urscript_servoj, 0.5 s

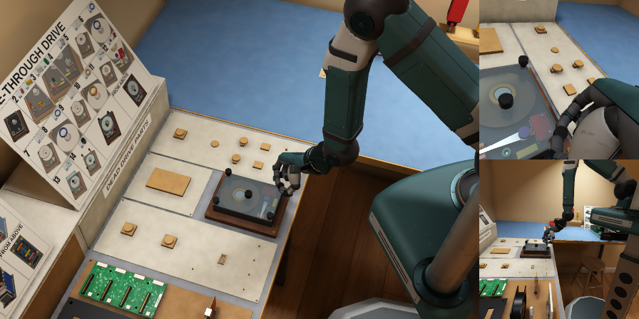R joints -37 51 134 -39 44, 367 275 42, -19 38 -90, 98 4 -19, 2, tips 17 34 107, 18 58 107, 6 45 62. Torso joints 740. Base. Camera -339 606 1145, 59 -19 -79, -31 -95 0
servoj([-0.6444, 0.8976, 2.3374, -0.6783, 0.7740])
rq_move(249)
set_thumb([0.017, 0.034, 0.107])
set_index([0.018, 0.058, 0.107])
set_middle([0.006, 0.045, 0.062])
set_torso([0.740])
set_base([0.000, 0.000, 0.0000])

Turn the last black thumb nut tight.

servoj([-0.6434, 0.8972, 2.3387, -0.6760, 0.7799])
rq_move(219)
set_thumb([0.017, 0.025, 0.106])
set_index([0.017, 0.067, 0.107])
set_middle([0.006, 0.044, 0.067])
set_base([0.000, 0.000, -0.0009])
